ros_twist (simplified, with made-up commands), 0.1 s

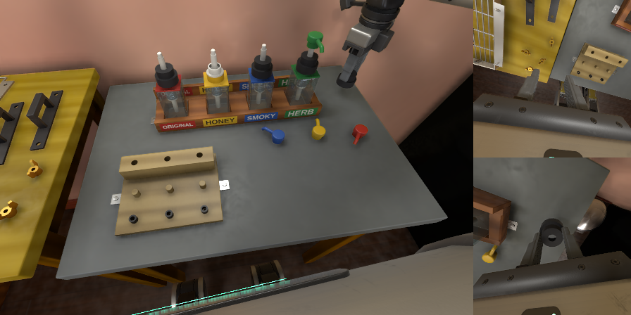R 541 -403 866, 0 0 -100, 52 -86 0, 35. L 350 300 1072, 0 0 -100, 3 -100 0, 45. Base. Head -11 56. Camera 109 -14 1211, 55 -11 -83, -20 -98 0

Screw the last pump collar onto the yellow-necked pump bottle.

right_twist: {linear: {x: 0.096, y: 0.156, z: 0.150}, angular: {x: 0.02, y: -0.02, z: 0.95}}
right_gripper: {position: 0.029}
left_twist: {linear: {x: 0.000, y: 0.000, z: 0.000}, angular: {x: 0.00, y: 0.00, z: 0.00}}
left_gripper: {position: 0.045}
cmd_vel: {linear: {x: 0.000, y: 0.000}, angular: {z: 0.00}}
head: {pan: 0.00, tilt: 0.00}
